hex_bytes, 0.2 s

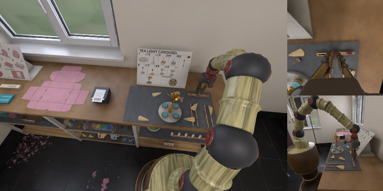R 442 798 594, 0 100 0, 99 0 -10, 15. Base. Camera 865, 0 82 57, 100 0 0

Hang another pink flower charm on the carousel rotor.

77D6AD65E804803700FF5800800800
